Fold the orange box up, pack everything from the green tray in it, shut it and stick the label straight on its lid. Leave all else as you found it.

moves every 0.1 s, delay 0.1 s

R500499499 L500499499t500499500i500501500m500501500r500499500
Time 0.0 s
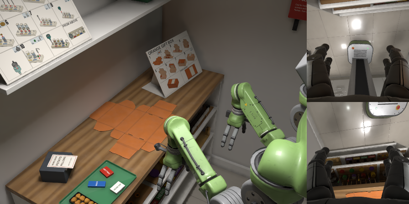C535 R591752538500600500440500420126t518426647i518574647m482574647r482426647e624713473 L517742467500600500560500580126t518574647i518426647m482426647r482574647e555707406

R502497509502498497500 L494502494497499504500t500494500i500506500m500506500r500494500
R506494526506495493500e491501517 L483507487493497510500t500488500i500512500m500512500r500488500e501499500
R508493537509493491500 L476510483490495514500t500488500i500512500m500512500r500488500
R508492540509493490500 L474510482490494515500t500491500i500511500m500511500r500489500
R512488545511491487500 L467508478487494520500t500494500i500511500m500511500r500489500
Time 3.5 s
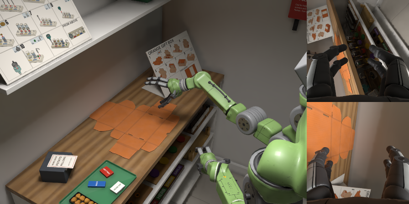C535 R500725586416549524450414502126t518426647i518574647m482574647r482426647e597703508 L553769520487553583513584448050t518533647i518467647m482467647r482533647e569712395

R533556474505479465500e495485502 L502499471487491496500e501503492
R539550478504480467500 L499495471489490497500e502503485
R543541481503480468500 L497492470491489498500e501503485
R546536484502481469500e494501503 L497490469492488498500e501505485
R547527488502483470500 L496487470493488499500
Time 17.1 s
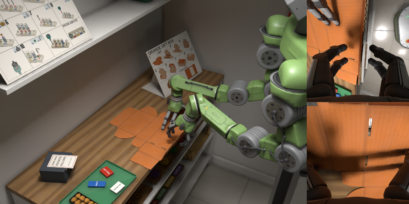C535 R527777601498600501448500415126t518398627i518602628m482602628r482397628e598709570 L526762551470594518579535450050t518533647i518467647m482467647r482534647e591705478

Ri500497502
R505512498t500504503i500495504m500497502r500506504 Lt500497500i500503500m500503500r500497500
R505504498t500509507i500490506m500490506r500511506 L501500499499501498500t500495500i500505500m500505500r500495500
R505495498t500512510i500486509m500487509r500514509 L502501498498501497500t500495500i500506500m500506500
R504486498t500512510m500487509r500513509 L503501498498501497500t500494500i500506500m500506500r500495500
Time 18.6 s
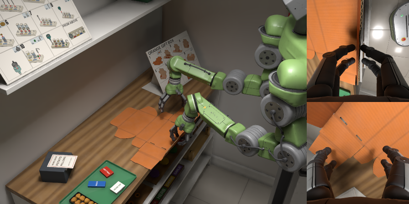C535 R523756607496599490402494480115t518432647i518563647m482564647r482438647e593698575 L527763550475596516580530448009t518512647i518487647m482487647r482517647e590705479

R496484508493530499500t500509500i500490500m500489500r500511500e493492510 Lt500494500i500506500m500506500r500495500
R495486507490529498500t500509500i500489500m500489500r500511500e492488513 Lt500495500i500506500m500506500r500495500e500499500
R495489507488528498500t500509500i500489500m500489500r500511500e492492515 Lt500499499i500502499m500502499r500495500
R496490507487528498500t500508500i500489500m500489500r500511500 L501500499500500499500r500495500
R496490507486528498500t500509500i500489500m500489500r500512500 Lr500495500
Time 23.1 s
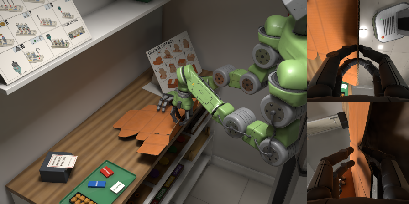C535 R509762603441524423532595506020t518482646i518518646m482517646r482482646e587704601 L529737551495600502586506450000t518506646i518494646m482494646r482506645e580693491

Rt500503500i500497500m500498501r500503500
Rt500505500i500494500m500496501r500506500
Rt500506500m500495500
Rt500505500i500494500m500494500r500506500
Rt500505500i500494500m500494500r500506500
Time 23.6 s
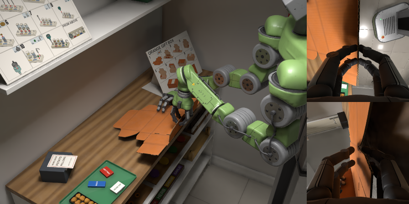C535 R509762603441524423532595506013t518486647i518515647m482515647r482486647e587704601 L529737551495600503586506450000t518506646i518494646m482494646r482506645e580693491

Rt500505500i500494500m500494500r500506500
Rt500505500i500494500m500494500r500506500
Rt500505500i500494500m500494500r500506500
Rt500503499i500495498m500495498r500505498
Rt500513493i500479489m500480489r500521489
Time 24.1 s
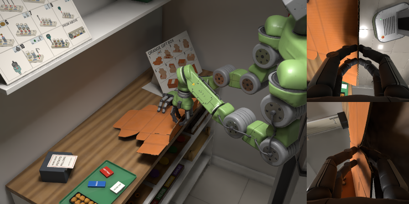C535 R509762603441524423532595506001t518493647i518510648m482508648r482491648e587704601 L529737551495600502586506450000t518506646i518494646m482494646r482506645e580693491

Rt500523485i500465476m500466476r500535475
Rt500527481i500459469m500461470r500541468 Lt500473482
R501499499501500501500r500540469 L501500498
R502499500506498509500t500525483r500539471 L503505497501500503500
R503499501512496516500 L504511496503500506500
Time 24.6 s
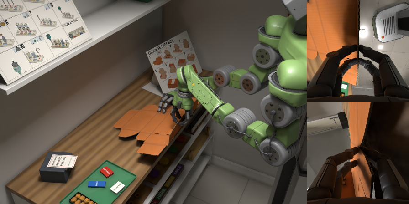C535 R509762603441524423530595507000t518496645i518508646m482506646r482494646e588705601 L529737551495600503586506450000t518506646i518494646m482494646r482506645e580693491

R504499501515495520500t500524484 L505514496504500507500
R504499500515495521500 L505514496504500507500
R504501499515494521500 L504516496504500508500
R504502499516493520500 L503517497505500508500
R503501499516493520500 L503518497505500509500
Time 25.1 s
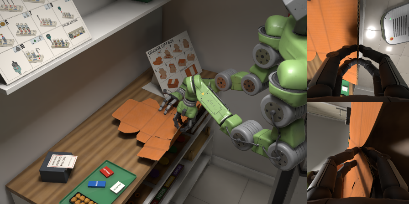C535 R510762604438522424493594533000t519497644i518509646m482505646r482492647e590709599 L531746550482598511584521451000t519506645i518494646m482494646r482506645e586703484

R503502498516493521500t500522486m500464472r500541469 L503518496504499509500
R504502497517493521500 L503517496504499509500
R505502497517492520500 L502517497505500509500
R506503497517492520500i500459471r500542467 L501517497504500509500t500474484m500540469r500462471
R506503497518492520500 L501517497504500509500
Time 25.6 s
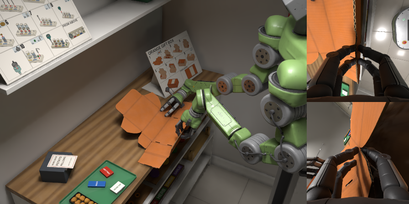C535 R511763603437519425457573554000t519497644i518509646m482504646r482491647e592714597 L532755550468593520580538454000t519505645i518493646m482494646r482506646e594712475

R506502496519492519500m500464471r500543466 L501516497504499509500
R506501496519492519500 L500513498503499509500
R507501496519492519500t499520488r500544465 L499510498503500509500
R508500496519492518500 L499508498504500508500i500541469
R509500495519492518500 L500505498504499508500
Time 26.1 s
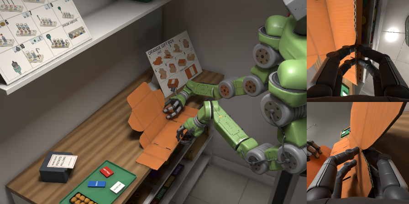C535 R514764602437518425432534565000t519498643i518510646m482504646r482491647e595718594 L532763550455585527574552457000t519505645i518493646m482494646r482506645e600717468

R509501494520492518500 L501503498503499507500
R509501494520492517500t499518489r500544464 L500503498503499507500
R509502494520492517500 L500503498503499507500
R509503494521492516500 L500502498503500505500i500541468r500463473
R509504494523492515500t499518490m500463469 L499501499502500504500
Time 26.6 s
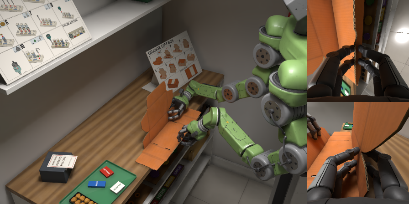C535 R518764599438519424422487561000t519499642i518510646m482505646r482492647e598721590 L533764549446578531567563460000t519505645i518493646m482494646r482506645e603720462

R508504493523493514500 L499500499502499503500
R507505494523493513500 L500499499502499503500
R507506494523492512500
R507507494523491512500
R506508495524491512500
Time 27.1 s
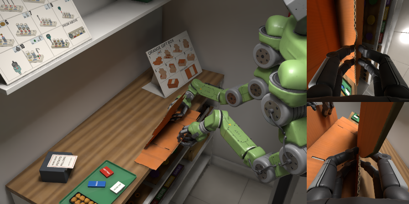C535 R522765597441528424425446539000t519497643i518509645m482505646r482492647e602724585 L533764549442575533564566462000t519505645i518493646m482494646r482506645e604720460

R505508495524492512500
R504507496523493512500i500461473 L500499499
R504507496521493512500 Lt500474484i500541467m500541467
R504507497514495508500t500522487i500462474m500465471
R503507498508498503500t500525483i500460473m500466472r500543465
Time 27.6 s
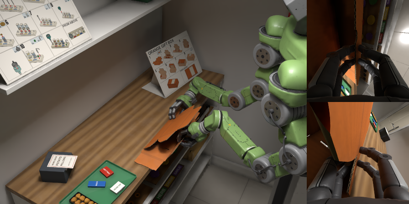C535 R524767595444540428438422505000t518496644i518509645m482502645r482491649e605726581 L533764549442575533564566462000t519506645i518493646m482494646r482506645e604721460

R502507498
hold
R502506498503500500500t500518489i500467482m500473481r500535476
R500505499496503495500t500506497i500487496m500490495r500513494 L499497500499500498500
R498503501489506490500t500499500i500500501m500501500r500499500 L498496500497500495500t500475485r500464474
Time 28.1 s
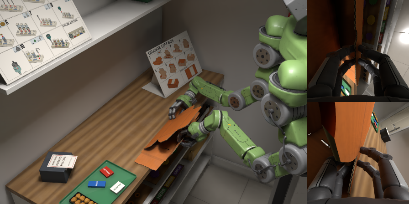C535 R524767596444540427437423506000t518497644i518510645m482503645r482491649e605726581 L532764549443575533565566462000t519505645i518493646m482494646r482506645e604721460

R496501502485509487500t500499500i500501500r500498500 L498497501497500493500
R495499502483510486500t500499500i500503500m500500499r500497500 L498498501497500493500
R494498502482509485500t500498500m500500499r500496500 L498498501496499493500
R495497502482509485500t500494500i500506500m500505499r500492499 L498498501496499493500
R495496502481509484500t500490501i500510501m500510500r500491498 L498497501496500492500
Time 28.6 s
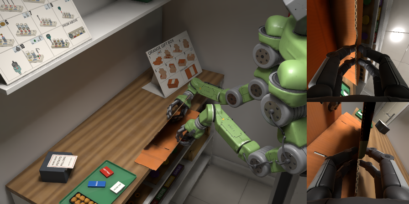C535 R522766597442532425423447536004t519493645i518513645m482508646r482488649e602724585 L531763550452584527572555458000t519506645i518494646m482494646r482506645e601719466

R494496503481509483500i500512501m500512500r500494498 L498497500495500491500
R491497505481509481500t500494502i500510501m500511501 L497498501493500489500
R489498506481508480500t500497501i500507501m500504501 L496498502493500488500
R488499507481508479500t500498501m500499501r500501500 L495497502493500487500
R491499509482507480500i500498500 L495497502493500487500
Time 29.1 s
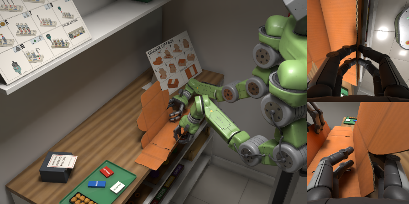C535 R517765600440525424421493560028t519483646i518527647m482521646r482481647e598721590 L530763551470594517581535453000t519506645i518494646m482494646r482506645e594714476

R505499523491505486500t500499500i500495500 L498498501495500492500
R520499538501502492500i500493500
R527499544505500495500i500493500
R527499542505500496500
R517499526504500497500i500496500
